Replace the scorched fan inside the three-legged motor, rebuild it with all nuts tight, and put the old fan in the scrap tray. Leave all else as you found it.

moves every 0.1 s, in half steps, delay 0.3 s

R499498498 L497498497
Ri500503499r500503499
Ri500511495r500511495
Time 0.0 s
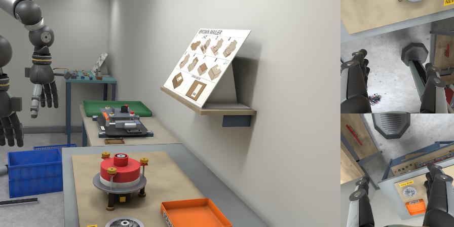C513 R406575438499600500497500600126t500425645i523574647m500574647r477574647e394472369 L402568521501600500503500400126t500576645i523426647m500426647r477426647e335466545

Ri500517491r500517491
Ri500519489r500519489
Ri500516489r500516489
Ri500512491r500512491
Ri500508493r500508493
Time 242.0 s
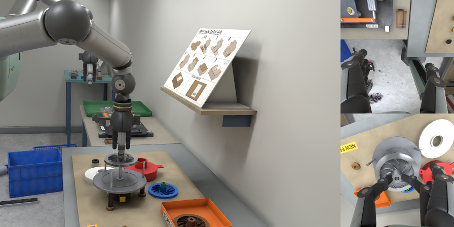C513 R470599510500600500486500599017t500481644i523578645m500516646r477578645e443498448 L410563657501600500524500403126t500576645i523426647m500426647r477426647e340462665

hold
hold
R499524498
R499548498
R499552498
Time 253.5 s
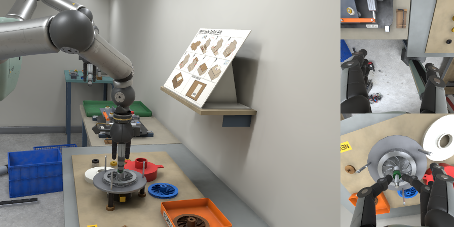C513 R470606510500600500486500599026t500477645i523582644m500521646r477583643e445501449 L410563657501600500524500403126t500576645i523426647m500426647r477426647e340462665

R462454562500512500500t500488500i500508494m500511500r500507494e511470543
R447484585500516500500t500488500m500512500r500509492e523486567
R440512597500516500500t500489500i500502498m500511500e531504583
R440540597500516500500r500504496e533520590
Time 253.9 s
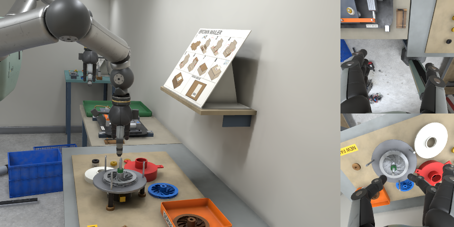C513 R466593517500600500490500600053t500463645i523600631m500535646r477596635e444494452 L410563656501600500524500403126t500576645i523426647m500426647r477426647e340462665

R445562586500516500500i500501499r500504496
R455582572502514501500i500504496
R463594556502510501500t500499500i500504496r500504496
R477594531502506501500
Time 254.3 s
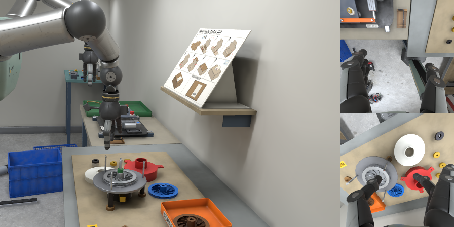C513 R454601538500600499503501600073t500454645i523599632m500545646r477599632e451498471 L410564657501600500524500403126t500576645i523426647m500426647r477426647e340462665

R487586515i500504496e508556531
R495562505502502499500i500504496e503538518
R496542499e502526509
R499518498r500504496 Le508496502
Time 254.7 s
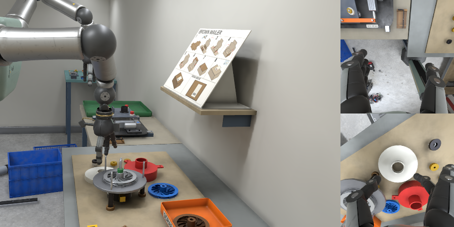C513 R448623547500600499508501600074t500453645i523600632m500545646r477599633e454512483 L410564657501600500524500403126t500576645i523426647m500426647r477426647e340462665

hold
hold
hold
Ri500502498m500501500r500502498
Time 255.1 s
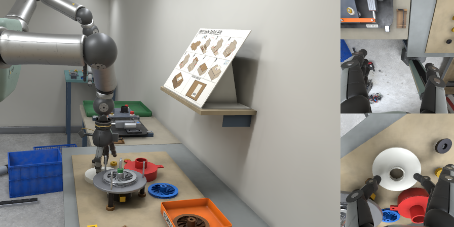C513 R448626547500600500509500600074t500453645i523600632m500545646r477599633e455515485 L410563657501600500524500403126t500576645i523426647m500426647r477426647e340462665

Rt500491500m500509500
Rt500472496i500503497m500528497r500504496
Rt500457488m500545489
Rt500455481i500504495m500544483r500506494
R499500498t500467482
